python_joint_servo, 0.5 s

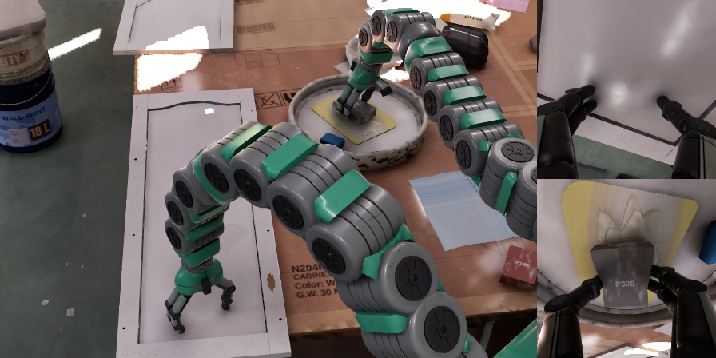R joints 2 29 11 -2 6 30 -118, 876 -454 58, 24 2 -97, -7 100 0, 53, tips 0 -36 146, 12 34 147, -12 33 147. L joints 0 14 4 24 -9 14 79, 615 244 26, 0 1 -100, -23 -97 -1, 84, tips 0 51 146, 12 -50 147, -12 -50 147. Camera -193 755 1196, 58 -49 -66, -65 -76 -1
right.servo_j([0.042, 0.513, 0.190, -0.041, 0.105, 0.517, -2.051])
right.gripper.move(0.053)
right.move_thumb(0.000, -0.036, 0.146)
right.move_index(0.012, 0.034, 0.147)
right.move_middle(-0.012, 0.033, 0.147)
left.servo_j([-0.001, 0.243, 0.062, 0.423, -0.154, 0.240, 1.374])
left.gripper.move(0.084)
left.move_thumb(0.000, 0.051, 0.146)
left.move_index(0.012, -0.050, 0.147)
left.move_middle(-0.012, -0.050, 0.147)

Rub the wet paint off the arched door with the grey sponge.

right.servo_j([0.036, 0.512, 0.194, -0.033, 0.104, 0.506, -2.056])
right.gripper.move(0.126)
right.move_thumb(0.000, -0.075, 0.146)
right.move_index(0.012, 0.074, 0.147)
right.move_middle(-0.012, 0.074, 0.147)
left.servo_j([-0.001, 0.207, 0.067, 0.423, -0.144, 0.277, 1.359])
left.gripper.move(0.126)
left.move_thumb(0.000, 0.076, 0.145)
left.move_index(0.012, -0.074, 0.146)
left.move_middle(-0.012, -0.074, 0.146)
